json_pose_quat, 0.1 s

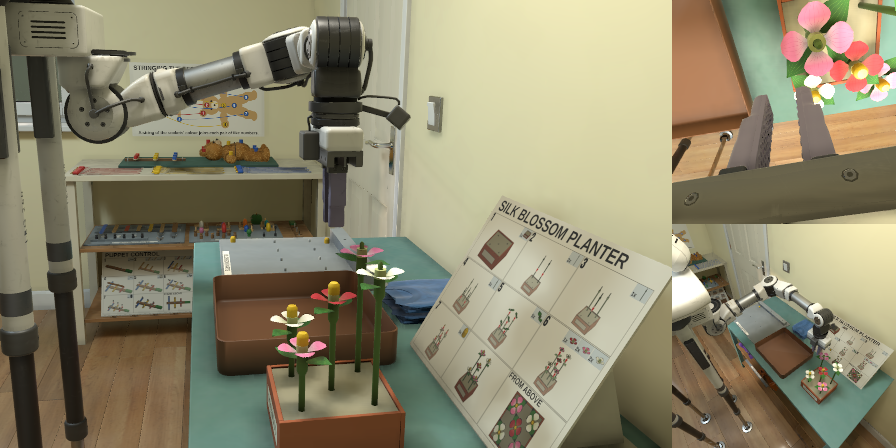R 595 -409 274, 0 -1 -100, 6 -100 1, 20. Base. Camera 434 -1248 466, 19 95 -23, 98 -19 2
{"arm": {"position": [0.595, -0.409, 0.274], "rotation": [0.004, 1.000, 0.028, 0.002], "gripper": 0.020}, "base": [0.000, 0.000, 0.000]}

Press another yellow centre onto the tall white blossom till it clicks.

{"arm": {"position": [0.603, -0.354, 0.273], "rotation": [0.001, 0.999, 0.036, -0.001]}}
